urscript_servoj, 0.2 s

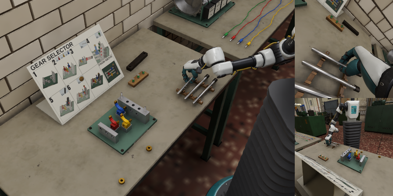R joints -18 35 110 0 -70 62, 349 -446 888, -1 0 -100, 70 -71 0, 9, tips 15 34 124, 24 57 126, 7 59 125, -10 40 60, -21 39 55. Torso joints 458. Base. Camera 708 677 1954, -9 -69 -72, -99 12 1
servoj([-0.3074, 0.6052, 1.9191, 0.0076, -1.2224, 1.0886])
rq_move(231)
set_thumb([0.015, 0.034, 0.124])
set_index([0.024, 0.057, 0.126])
set_middle([0.007, 0.059, 0.125])
set_ring([-0.010, 0.040, 0.060])
set_little([-0.021, 0.039, 0.055])
set_torso([0.458])
set_base([0.000, 0.000, 0.0000])

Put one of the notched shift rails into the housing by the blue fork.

servoj([-0.1731, 0.5383, 1.8842, -0.0032, -1.3007, 0.9932])
rq_move(255)
set_thumb([0.016, 0.049, 0.120])
set_index([0.023, 0.049, 0.123])
set_middle([0.006, 0.052, 0.122])
set_ring([-0.010, 0.041, 0.057])
set_little([-0.021, 0.040, 0.053])
